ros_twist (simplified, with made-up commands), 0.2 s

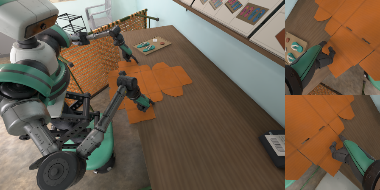R 466 -207 817, -35 -7 -93, 92 17 -36, 0, tips 39 83 86, 18 146 93, 6 40 64, -9 38 58, -21 38 54. L 469 251 817, -34 5 -94, -92 18 34, 0, tips 39 -83 86, 20 -143 97, 5 -40 64, -9 -37 58, -21 -38 54. Base. Camera 428 -594 1369, 12 65 -75, 97 -24 -4

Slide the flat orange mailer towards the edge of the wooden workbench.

right_twist: {linear: {x: 0.008, y: 0.002, z: 0.013}, angular: {x: 0.00, y: 0.00, z: 0.00}}
right_gripper: {position: 0.000}
right_thumb: {thumb_x: 0.000, thumb_y: 0.000, thumb_z: 0.000}
right_index: {index_x: 0.051, index_y: -0.029, index_z: 0.030}
right_middle: {middle_x: 0.000, middle_y: 0.000, middle_z: 0.000}
right_ring: {ring_x: 0.000, ring_y: 0.000, ring_z: 0.000}
right_little: {little_x: 0.000, little_y: 0.000, little_z: 0.000}
left_twist: {linear: {x: 0.006, y: 0.004, z: 0.007}, angular: {x: 0.00, y: 0.00, z: 0.00}}
left_gripper: {position: 0.000}
left_thumb: {thumb_x: 0.000, thumb_y: 0.000, thumb_z: 0.000}
left_index: {index_x: 0.052, index_y: -0.006, index_z: -0.006}
left_middle: {middle_x: 0.000, middle_y: 0.000, middle_z: 0.000}
left_ring: {ring_x: 0.000, ring_y: 0.000, ring_z: 0.000}
left_little: {little_x: 0.000, little_y: 0.000, little_z: 0.000}
cmd_vel: {linear: {x: 0.000, y: 0.000}, angular: {z: 0.00}}
